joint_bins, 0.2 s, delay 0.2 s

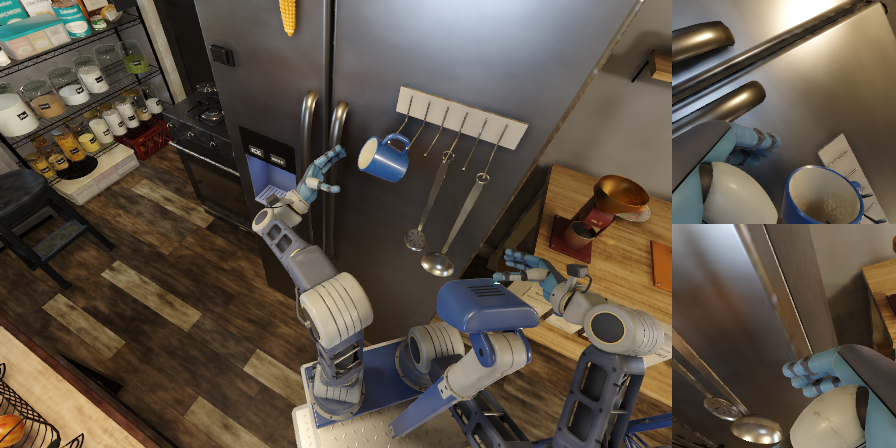R joints 5 -67 -22 110 2 79 63, 244 -222 1331, 67 61 -43, 54 -79 -28, 81, tips 13 -10 103, 18 89 104, 3 90 105, -11 90 102. L joints -24 -3 -39 119 118 100 -15, 542 56 1396, -36 -78 51, -93 30 -20, 81, tips 13 17 100, 17 -95 102, 4 -97 102, -11 -97 98. Torso joints 479. Camera -1 235 1900, 60 -20 -78, -27 -96 4

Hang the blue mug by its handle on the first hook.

128 128 128 128 128 128 128 255 128 128 128 128 128 128 128 128 128 128 128 128 132 127 123 131 125 136 133 255 128 128 128 128 128 128 128 128 128 128 128 128 128
